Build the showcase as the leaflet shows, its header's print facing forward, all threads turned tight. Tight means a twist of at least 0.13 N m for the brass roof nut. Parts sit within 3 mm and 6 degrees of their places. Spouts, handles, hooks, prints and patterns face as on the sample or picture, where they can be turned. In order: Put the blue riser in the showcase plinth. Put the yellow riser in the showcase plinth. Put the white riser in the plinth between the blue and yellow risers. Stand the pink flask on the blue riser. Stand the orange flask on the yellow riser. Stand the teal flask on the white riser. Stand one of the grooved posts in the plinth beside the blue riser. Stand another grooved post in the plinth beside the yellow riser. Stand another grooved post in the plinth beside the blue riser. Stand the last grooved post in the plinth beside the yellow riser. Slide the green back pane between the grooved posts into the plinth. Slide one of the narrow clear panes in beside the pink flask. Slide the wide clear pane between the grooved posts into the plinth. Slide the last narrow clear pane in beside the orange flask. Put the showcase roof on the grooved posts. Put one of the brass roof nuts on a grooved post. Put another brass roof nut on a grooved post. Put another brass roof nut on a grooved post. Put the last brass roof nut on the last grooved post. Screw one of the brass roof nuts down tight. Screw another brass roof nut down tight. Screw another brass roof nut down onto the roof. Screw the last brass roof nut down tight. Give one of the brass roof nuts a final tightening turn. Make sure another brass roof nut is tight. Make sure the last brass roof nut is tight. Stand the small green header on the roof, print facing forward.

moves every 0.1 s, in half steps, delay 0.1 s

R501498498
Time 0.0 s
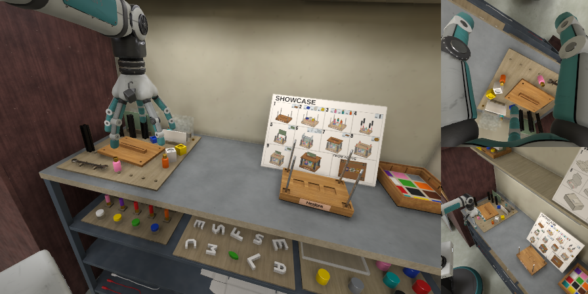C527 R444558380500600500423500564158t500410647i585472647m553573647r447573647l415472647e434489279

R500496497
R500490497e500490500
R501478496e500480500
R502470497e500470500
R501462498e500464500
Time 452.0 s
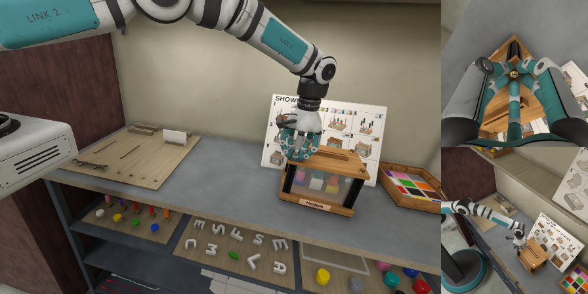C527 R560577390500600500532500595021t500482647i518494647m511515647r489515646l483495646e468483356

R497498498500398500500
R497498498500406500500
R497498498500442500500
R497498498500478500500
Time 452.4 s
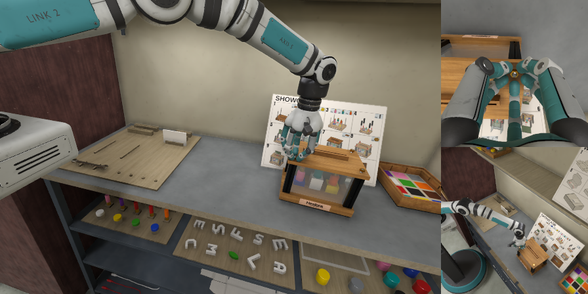C527 R560577390500600500463500593021t500482647i518494647m511515647r489515646l483495646e469483356

hold
hold
R497500500500504500500t500503500i498501500m499498500r501499500l501500500
R497504500500508500500t500506500i495502500m497496500r502497500l504501500
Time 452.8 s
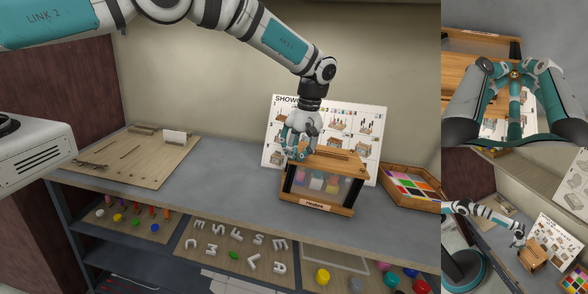C527 R560577390500600500459500591021t500482647i518494647m511515647r489515646l483495646e469483356

R498504499501516498500m497496500r503496500
R497504498501522498500t500504500i495502500m497496500l505501500
R496504499500528500500t500502499i498501499m499498499r501499499l502500499
R496504499499532502500t500506497i492503496m495493496r504494496l507503496
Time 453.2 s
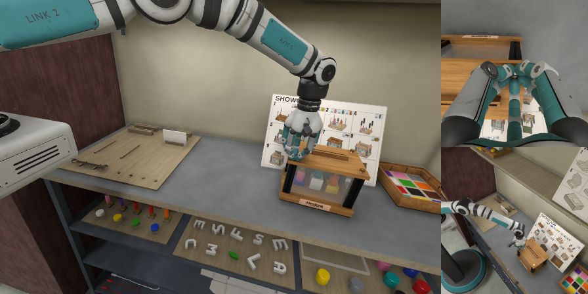C527 R560577390501600500472500596011t500487647i513496647m508511647r492512646l487496647e469483356

R497508500500534500500
R497510500500536500500l506502496
R496514499502538501500l506501497
R497516500502544501500
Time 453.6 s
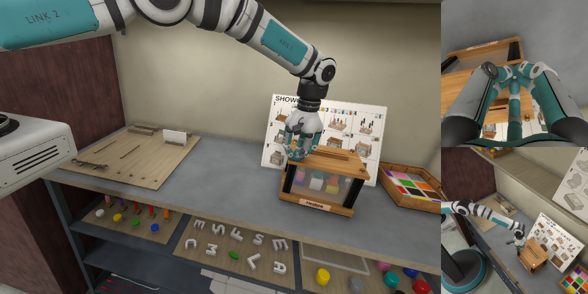C527 R560578390500600500497500600007t500489646i511496646m508509646r493510645l489497645e469484356

R497518500500566500500
R497518500500590500500
R497518500500602500500
R497518500500604503500
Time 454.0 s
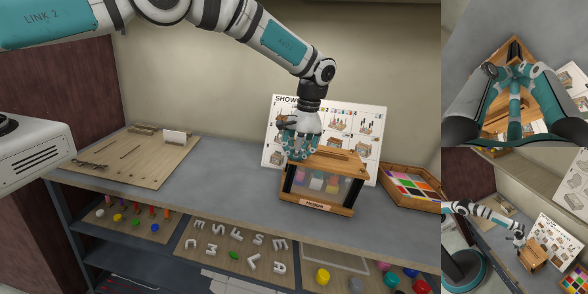C527 R560578390501600500540500592007t500489646i511495646m508509646r494510645l489497645e469484356

R497518500500604503500
R497518500500604500500
R497518500500606500500
R497518500500606500500
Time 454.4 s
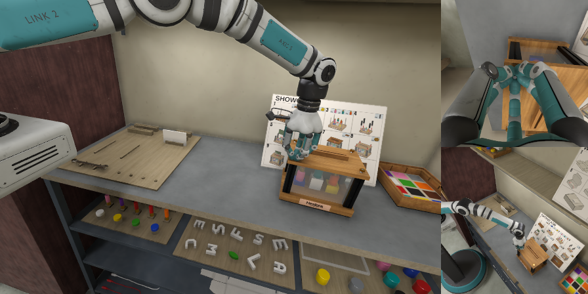C527 R560578390500600500596500528007t500489646i511496646m508509646r494510645l489497645e469484356

R498518499500604500500
R498518499500604500500
R498516499502606501500
R498516499500606503500t500504498m494497497
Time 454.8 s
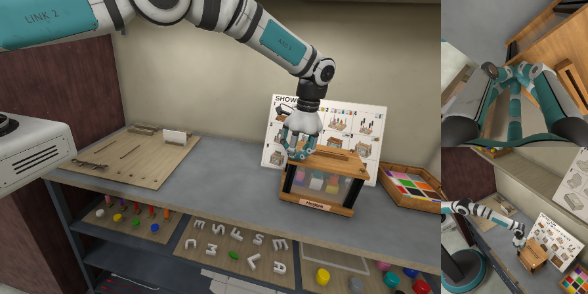C527 R560578390501600500588499453006t500490645i509495645m509507645r495510644l490497644e469484356

R497516498499604502500l504501498
R497518498500604500500
R497518498500606500500m493498497
R498518496500606503500
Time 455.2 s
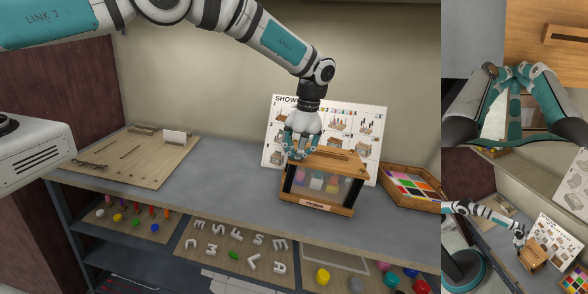C527 R560578390501600500530500405005t500490646i510496646m509507645r495509644l490498644e469484356

R497518498500604503500i495503497m494497497
R497518498500604500500m497496497l504497499
R497518498500604500500m496497497l504498499
R496518499499606502500i497503498m495499498r499495499l505496499
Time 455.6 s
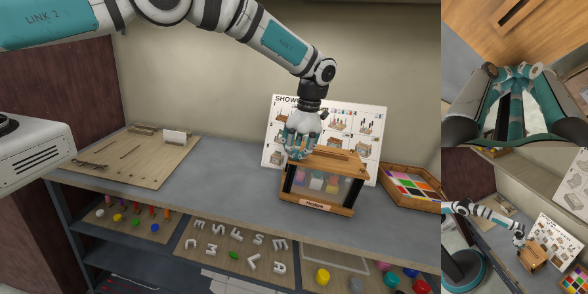C527 R560578390501600501455501411004t500490646i509496645m508506644r497510644l490501643e469484356

R496518499499598502500
R496518499499562502500
Ri496503497m496498498r499496499l504498498
R496520499m497498499
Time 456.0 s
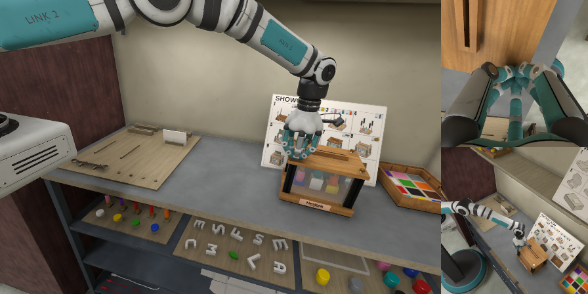C527 R560577390500600500414500449003t500490646i510497645m506506644r497510644l490500644e469484356

hold
R496518499t500503498i496502498m498498499r499497499l503498499
R496514499t500501500i498501500m499499500r500499500l501500500
R496508499t500500499i500501500m501500500r500501500l499500500
R496504499t500499500m501501500
R496498499i500501499r499501500
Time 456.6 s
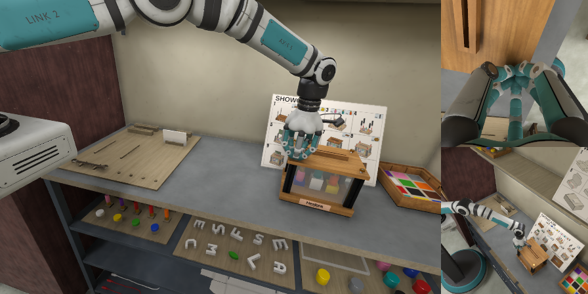C527 R560577390500600500414500449004t500489646i512495646m506507644r496510644l490500644e469484356

Rt500499500i501500499m501501500r499501500l498499500
Rt500497499i503500499m502503500r498502500l496498500
Rt500494500i504499500m503506502r496504501l494496502
Rm502505502r497502501l496497502
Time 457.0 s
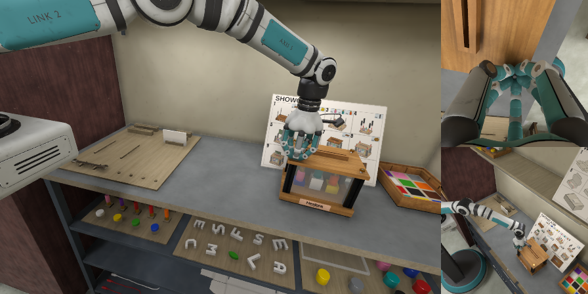C527 R560577390500600500414500449009t500487646i513495646m508508644r495512644l488500644e469484356

R497494498t500497501l498497502
R497482498501498498500m501502501r498500501l499498501
R494470501501490498500
R480464510500456500500r498500501
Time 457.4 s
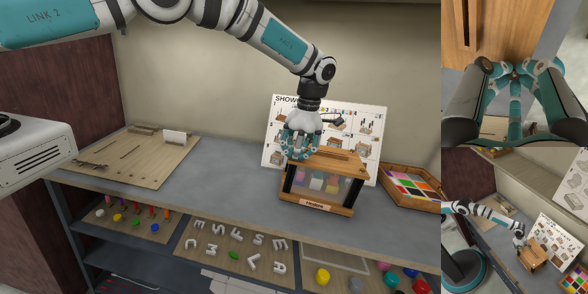C527 R560576390500600500414500448018t500482646i516494646m510513645r491514645l484496646e468483356

R466464520500422500500l499499501
R460466525500404500500m500501501r499501501
R458472524500398500500i501500500
R459478527500394500500
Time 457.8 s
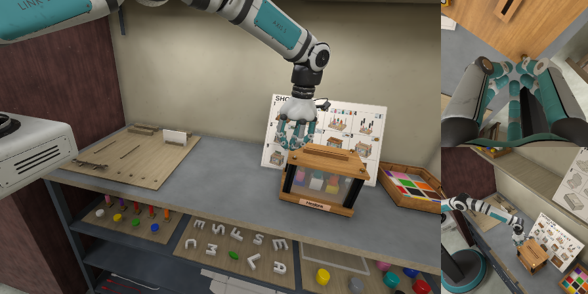C527 R554569394500600500450500414019t500482646i517494646m511514646r490514646l483495647e464474357

R459480530500394500500
R459482530499396502500
R459482530499396502500
R460484532500396500500
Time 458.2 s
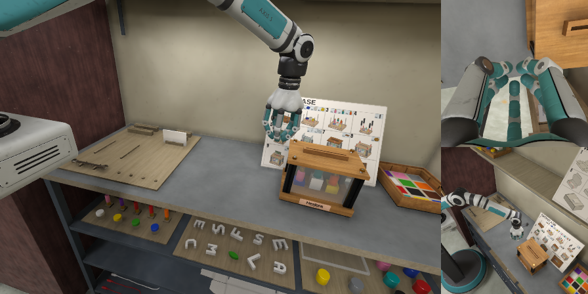C527 R547565399501600500516500401020t500482646i517494646m511515647r489515647l482495647e459467359

R461488534502396501500
R463488535502396501500
R462490536500394500500
R462490536500394500500
